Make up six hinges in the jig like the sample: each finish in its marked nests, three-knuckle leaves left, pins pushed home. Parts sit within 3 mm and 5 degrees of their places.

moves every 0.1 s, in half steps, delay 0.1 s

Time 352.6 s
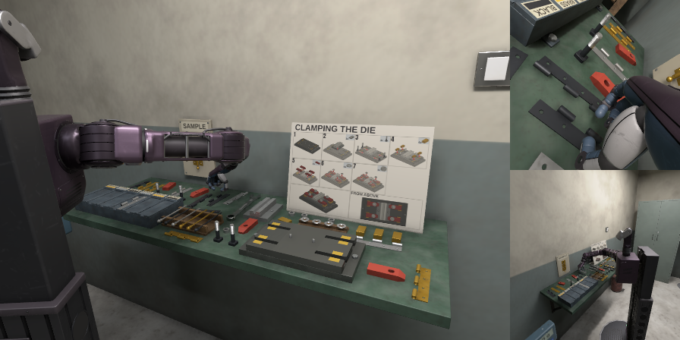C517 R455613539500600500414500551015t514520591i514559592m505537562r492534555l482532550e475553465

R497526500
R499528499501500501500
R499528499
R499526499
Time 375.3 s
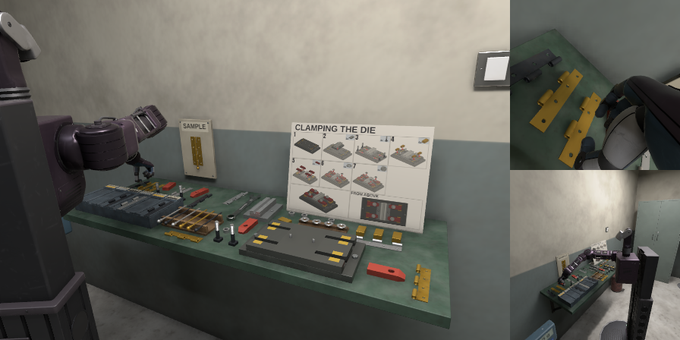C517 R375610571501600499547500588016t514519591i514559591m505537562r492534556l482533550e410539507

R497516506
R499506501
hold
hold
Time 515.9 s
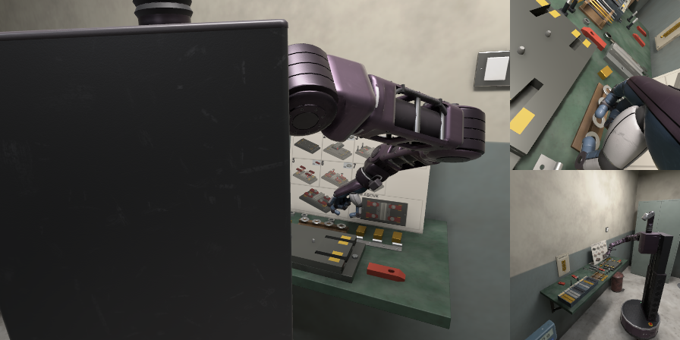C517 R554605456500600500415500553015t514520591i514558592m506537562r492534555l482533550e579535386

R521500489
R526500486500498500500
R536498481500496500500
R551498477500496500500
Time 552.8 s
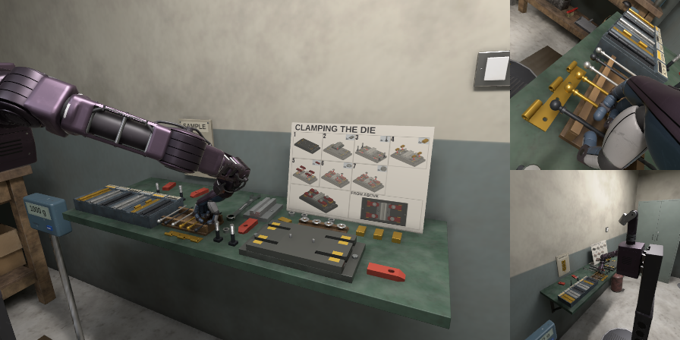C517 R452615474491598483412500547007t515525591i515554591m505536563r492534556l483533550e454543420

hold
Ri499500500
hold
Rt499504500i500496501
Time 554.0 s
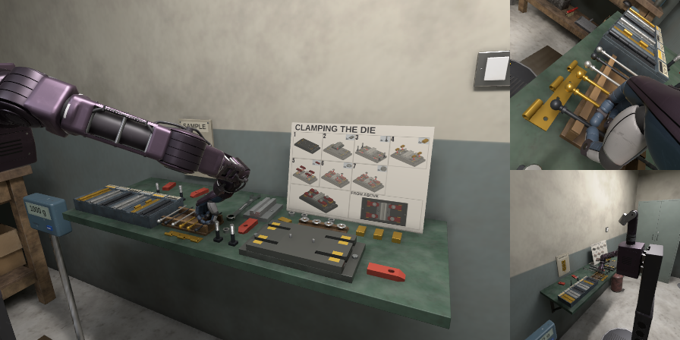C517 R452616474491598483412500547000t514532591i516545592m505536563r492534556l483533550e454544420

Ri501497498m500500498r500500498l500500498
Rt501501499i501496499m500500497r500500497
Rt500501500l500500498
Rm500500498r500500498
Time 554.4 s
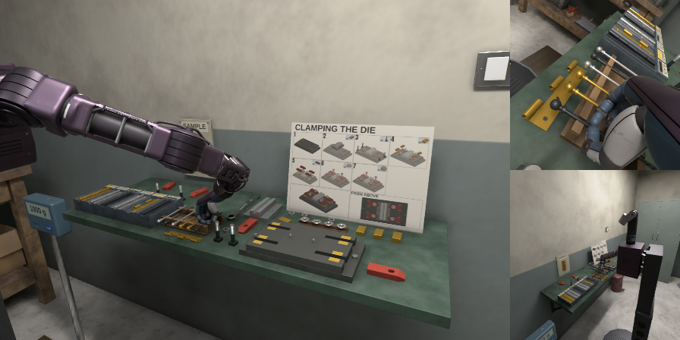C517 R452616474491598483412500547000t515532590i516544592m505536560r492534554l482533548e454544420

Rm500500498r500501498l500500499
Rt500502499
hold
R499498499
R499494499
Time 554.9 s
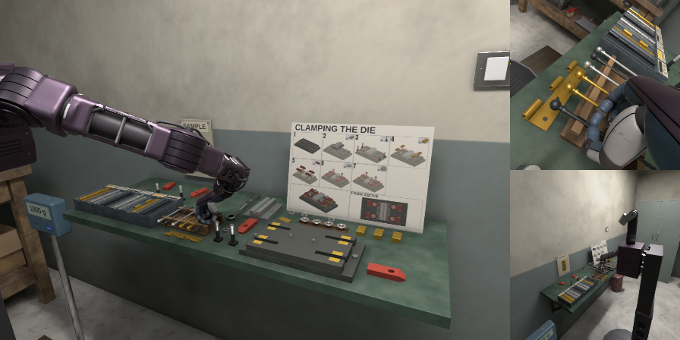C517 R452616474491598483412500547000t515532590i516544592m505536558r492534551l482533547e454544420

R499490499
R497484500
R496478499
R492472500
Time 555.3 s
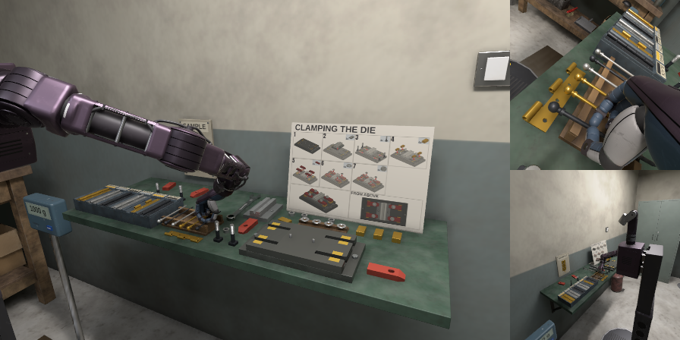C517 R453614474491598483412500548000t514531590i516544592m505536558r492534551l482533547e454543419

R480466498
R464462497
R439462493499500501500
R412466490
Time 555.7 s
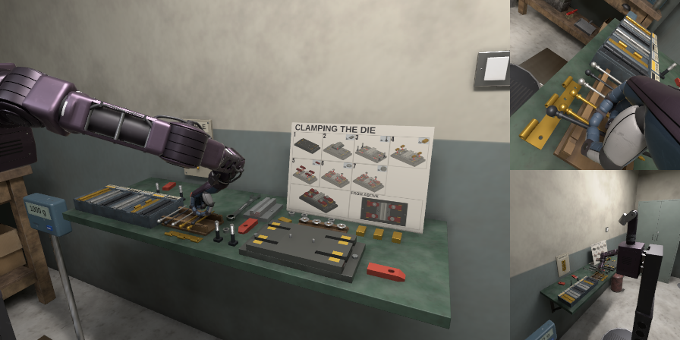C517 R448607474492598483412501547000t514531590i516544592m505536558r492534551l482533547e456540415

R390476486
R379486484e503488476
R373494484
R372498486499500501500
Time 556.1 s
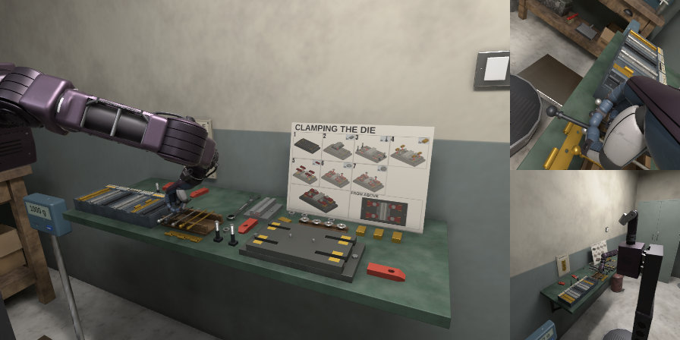C517 R428603471492598482412501547000t514531590i516544592m505536558r492534551l482533547e457537410

R373500487
R375502486
R380506485
R388510486500500503500
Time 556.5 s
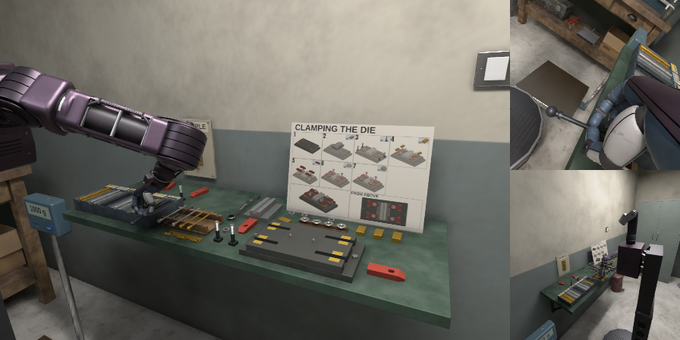C517 R405604468491598482412501547000t514531590i516544592m505536558r492534551l482533547e456539410

R409516490
R430520493
R456524495
R476522497
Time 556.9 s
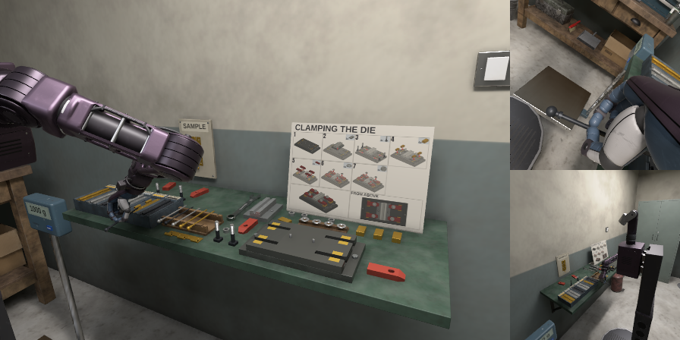C517 R388607466490598482412500547000t514531590i516544592m505536558r492534551l482533547e453546414

R489516498
hold
hold
hold
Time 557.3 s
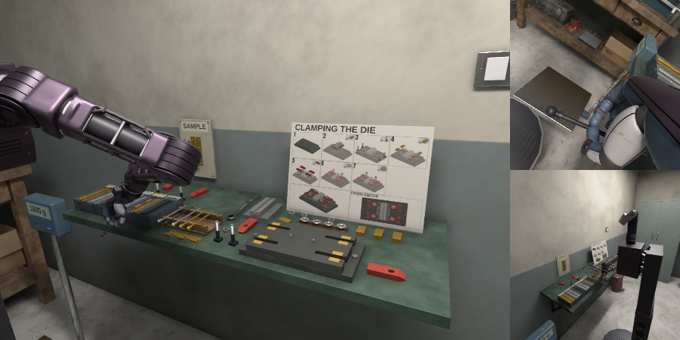C517 R387610465490598482412500547000t514531590i516544592m505536558r492534551l482533547e452549415

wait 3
R500500503
hold
R499500501
hold
hold
R500500500497504500500
R503500503493506502500
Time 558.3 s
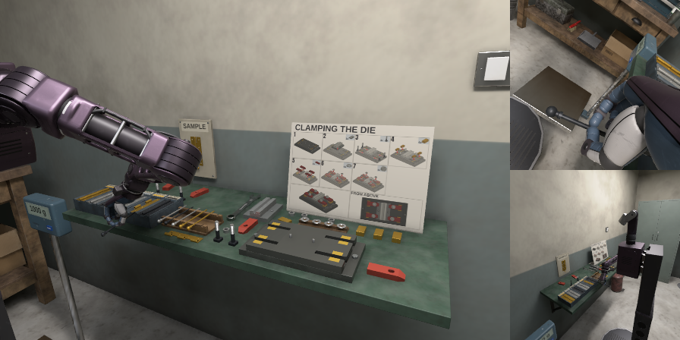C517 R387610466490598482412500547000t514531590i516544592m505536558r492534551l482533547e452549415

R506500505492508503500
R506500508492508506500
R506502508490510505500
R506502508490510505500e503494506
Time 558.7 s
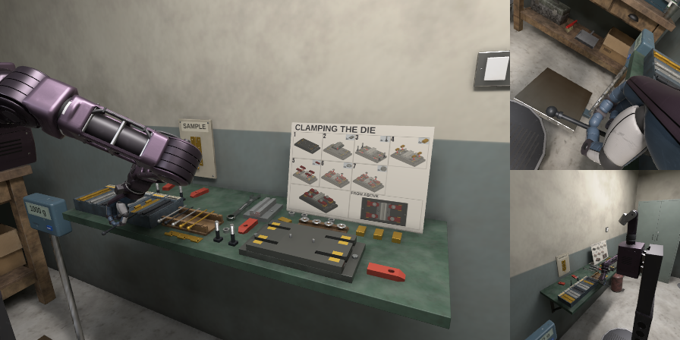C517 R388610466487597478414500551000t514531590i516544592m505536558r492534551l482533547e452549415

R503502508490510505500
R502502510493508505500
R499504510
R499504510
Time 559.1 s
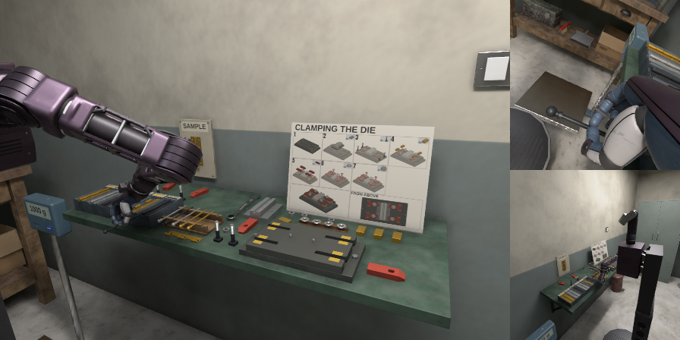C517 R389610468482595473418501557000t514531590i516544592m505536558r492534551l482533547e452548417

R498504509
R498504509
R499504507
R500502506
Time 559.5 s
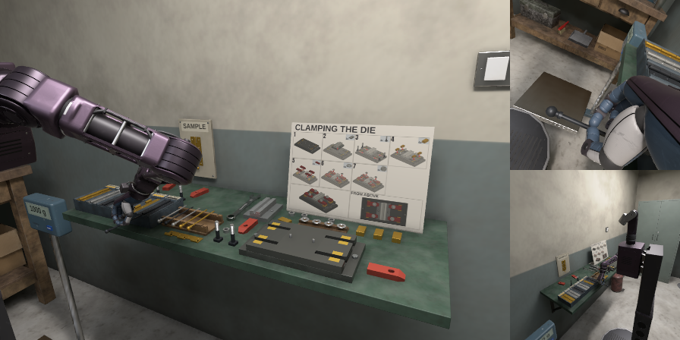C517 R389611469482594473418501557000t514531590i516544592m505536558r492534551l482533547e451549418

R502500504
R502498507
hold
hold
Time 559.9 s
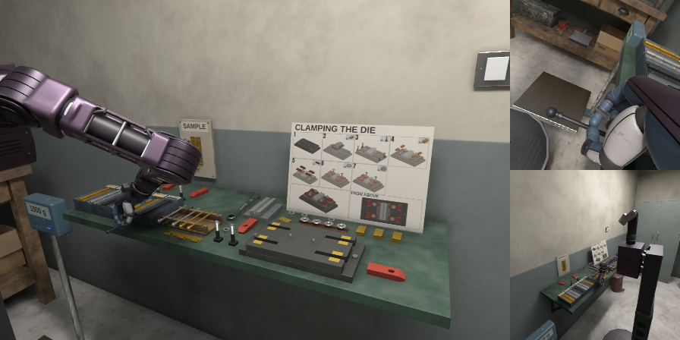C517 R389611470482594473418501557000t514531590i516544592m505536558r492534551l482533547e451549419

hold
R500500503
R503500508
R506500514
R508500518
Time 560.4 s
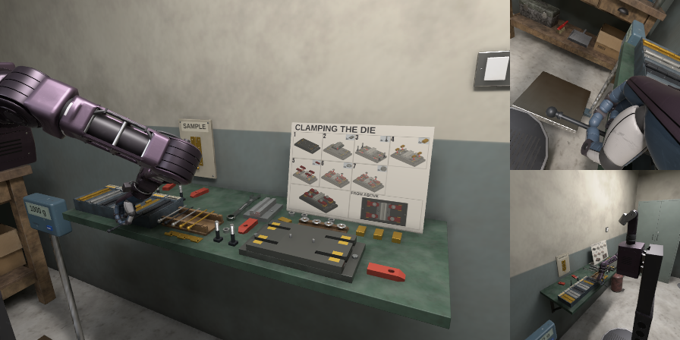C517 R390611471482594473418501557000t514531590i516544592m505536558r492534551l482533547e451549419

R511500524
R515500528
R515498530
R515498530
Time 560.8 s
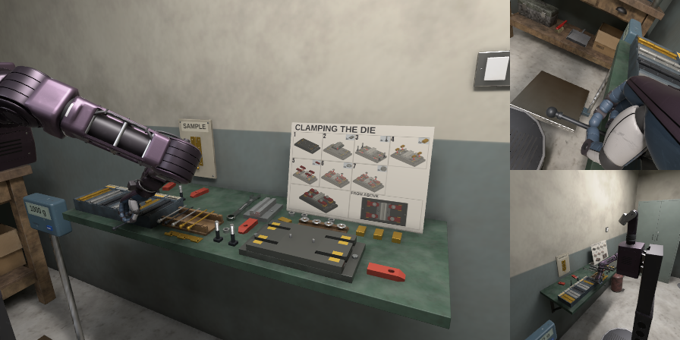C517 R392611475482594473418501557000t514531590i516544592m505536558r492534551l482533547e450550421

R514498529
R514500526
R511500524
R508500518
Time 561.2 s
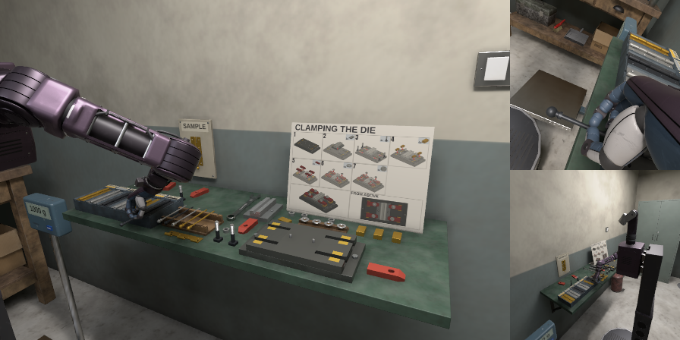C517 R395611481482594472418501557000t514531590i516544592m505536558r492534551l482533547e450550425

hold
hold
hold
hold
hold
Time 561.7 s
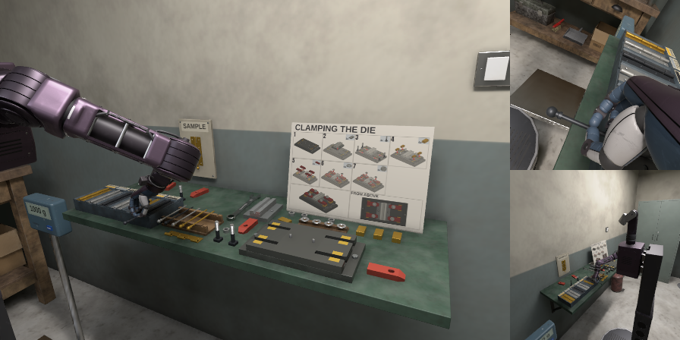C517 R397611483482595473418501557000t514531590i516544592m505536558r492534551l482533547e449550426

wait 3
Rt501501500i500499499
Rt501500500i500499500
Rt500498500i500502500
hold
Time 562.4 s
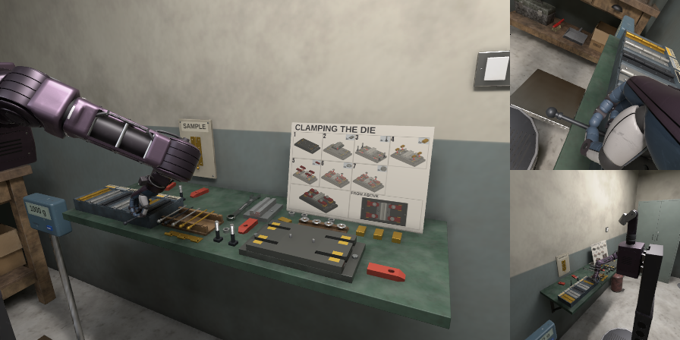C517 R397611483482594473418501557000t515531590i516544592m505536558r492534551l482533547e449550426

hold
Rt500501500i500503500m500500502r500500502l500500501
R497496497t500502500i499502500m500500503
R496490496m500500503l500499502
R493484490m500500502r500500502l500500501
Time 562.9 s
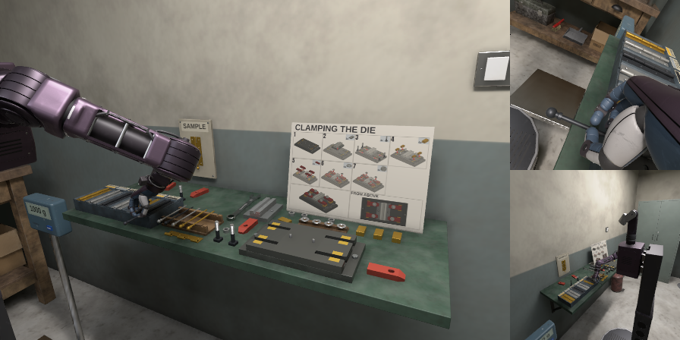C517 R397611483482594473418501557000t515530590i516547592m505536560r492534553l482533548e449550426

R489482485501498499500m500500502l500500501
R483484471506496497500l500500501
R473490456511492494500r500500501
R468498443512488492500
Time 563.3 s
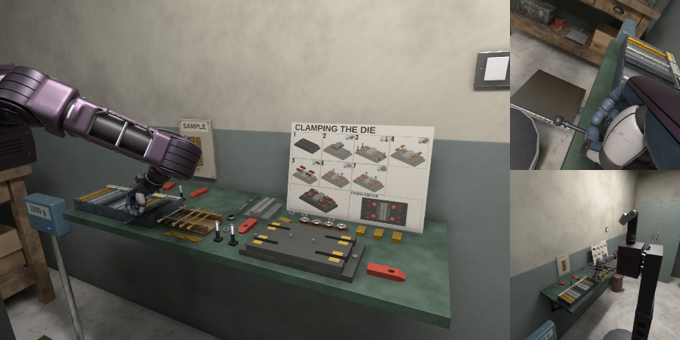C517 R395608481483595474417501556000t515531590i515548592m505536562r492534555l482533549e451549424

R465506441514488491500i500500499
R471514452511490494500
R483524474508494497500
R494524495
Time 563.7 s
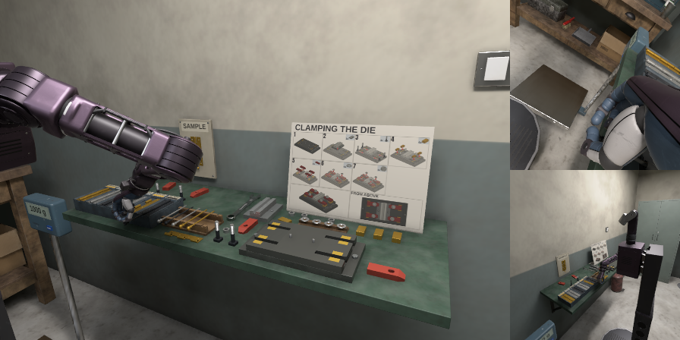C517 R390609470490598481414501550000t515531590i515548592m505536562r492534555l482533550e452548417

R503516508
R506504517
R509500519
R512500525
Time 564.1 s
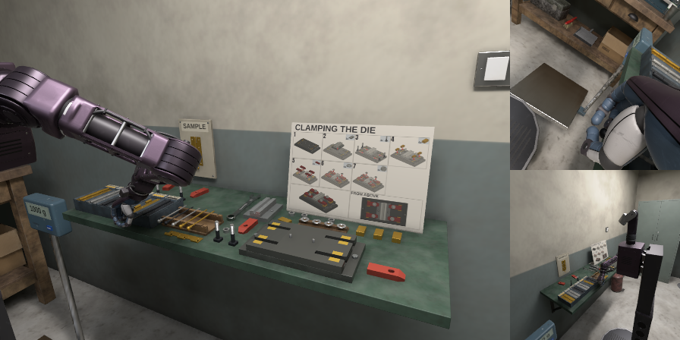C517 R390612471490598483413500549000t515531590i515548591m505536562r492534555l482533550e451549417

R515500530
R519500539e500496527
R520500540
R521500539
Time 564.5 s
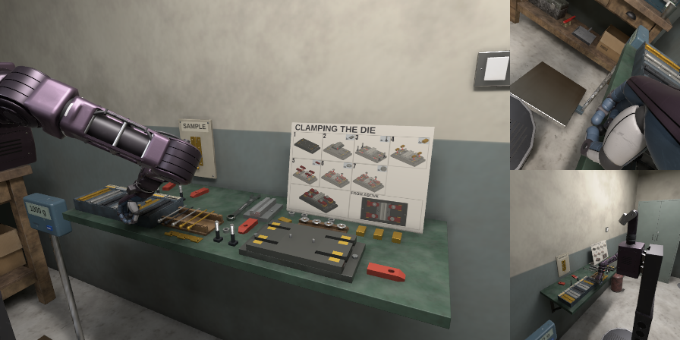C517 R393613476490598483413500549000t515531590i515548591m505536562r492534555l482533550e451550421

R517498532
R511498524
R506500517
R505500513
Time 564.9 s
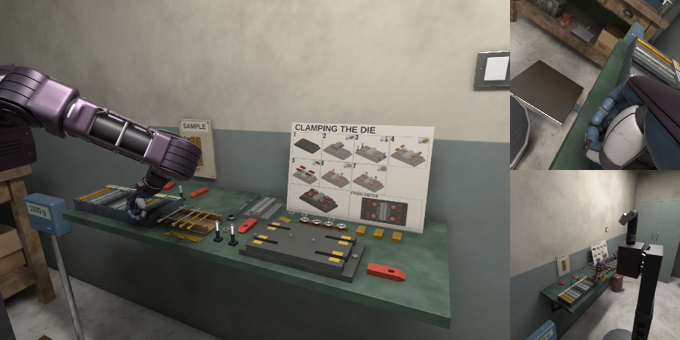C517 R397612482490598483413500549000t515531590i515548591m505536562r492534555l482533550e450549425

R503500508
R502500504
hold
hold
